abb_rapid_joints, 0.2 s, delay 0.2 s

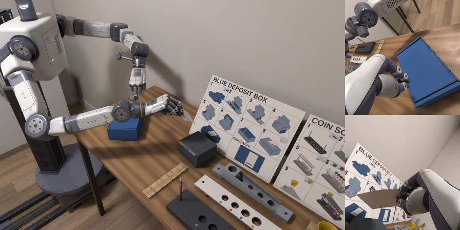R joints 35 42 -21 80 33 -11 11, 764 -377 990, 82 5 -57, 56 11 82, 0, tips 15 40 124, 23 51 125, 6 51 125, -10 43 56, -22 42 51. L joints 83 5 -86 70 102 -59 -34, 548 -144 919, 0 0 -100, 4 100 0, 0, tips 15 -42 124, 24 -51 126, 7 -52 125, -10 -41 61, -21 -40 55. Torso joints 654. Base. Camera 769 -1182 1553, -3 81 -58, 100 4 0
T_ROB_R: MoveAbsJ [35.4,41.9,-21.2,80.0,33.2,-11.3,10.6], vmax, fine, tool0;
T_ROB_R: g_MoveTo 0.0;
T_ROB_R: Set_thumb [14.7,40.0,123.6];
T_ROB_R: Set_index [22.9,51.2,125.0];
T_ROB_R: Set_middle [5.9,51.4,124.9];
T_ROB_R: Set_ring [-10.0,42.9,55.9];
T_ROB_R: Set_little [-22.0,41.7,50.9];
T_ROB_L: MoveAbsJ [82.8,5.5,-85.7,69.6,101.5,-59.0,-33.8], vmax, fine, tool0;
T_ROB_L: g_MoveTo 0.0;
T_ROB_L: Set_thumb [14.7,-42.4,124.3];
T_ROB_L: Set_index [23.7,-50.6,125.8];
T_ROB_L: Set_middle [6.7,-52.2,124.7];
T_ROB_L: Set_ring [-9.8,-41.2,60.7];
T_ROB_L: Set_little [-21.3,-39.9,55.3];
Set_torso [653.7];
Set_base [0.0,0.0,0.0];

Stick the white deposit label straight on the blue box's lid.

T_ROB_R: MoveAbsJ [34.2,42.9,-22.9,84.3,2.5,-16.8,41.0], vmax, fine, tool0;
T_ROB_R: Set_thumb [13.1,47.7,120.7];
T_ROB_R: Set_index [21.8,46.2,123.0];
T_ROB_R: Set_middle [5.7,47.9,122.9];
T_ROB_R: Set_ring [-10.2,43.1,55.8];
T_ROB_R: Set_little [-21.3,40.9,51.6];
T_ROB_L: MoveAbsJ [82.7,5.5,-85.8,69.6,101.5,-58.9,-33.8], vmax, fine, tool0;
T_ROB_L: g_MoveTo 0.2;
T_ROB_L: Set_thumb [15.1,-45.8,122.3];
T_ROB_L: Set_index [22.9,-47.9,124.8];
T_ROB_L: Set_middle [6.5,-50.5,123.9];
T_ROB_L: Set_ring [-9.9,-41.3,60.4];
T_ROB_L: Set_little [-21.0,-39.9,55.3];
Set_torso [654.8];
Set_base [-0.1,0.0,0.0];
